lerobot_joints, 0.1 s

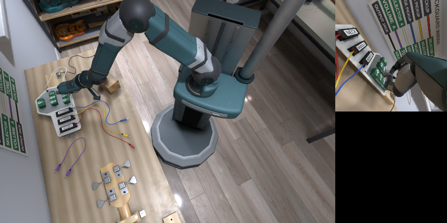R joints 70 39 113 -32 -27, 275 -589 898, -11 -50 -86, 64 -70 32, 0, tips 18 35 106, 19 54 108, 7 45 63. Torso joints 620. Base. Camera 562 6 1712, -41 -12 -90, -35 94 3
{"j1.pos": 69.8, "j2.pos": 39.2, "j3.pos": 112.9, "j4.pos": -32.4, "j5.pos": -26.8, "grip.pos": 0, "thumb_x.pos": 18.3, "thumb_y.pos": 34.6, "thumb_z.pos": 106.4, "index_x.pos": 18.7, "index_y.pos": 54.0, "index_z.pos": 108.2, "middle_x.pos": 6.8, "middle_y.pos": 44.8, "middle_z.pos": 62.9, "t1.pos": 620.1, "forward.pos": 0.0, "left.pos": 0.0, "turn_left.pos": 0.0}

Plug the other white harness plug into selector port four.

{"j1.pos": 70.5, "j2.pos": 40.4, "j3.pos": 111.0, "j4.pos": -34.2, "j5.pos": -35.5, "grip.pos": 1, "thumb_x.pos": 19.3, "thumb_y.pos": 47.6, "thumb_z.pos": 99.4, "index_x.pos": 21.7, "index_y.pos": 41.0, "index_z.pos": 99.2, "middle_x.pos": 6.8, "middle_y.pos": 45.2, "middle_z.pos": 63.4, "t1.pos": 620.1, "forward.pos": -0.1, "left.pos": 0.0, "turn_left.pos": 0.0}
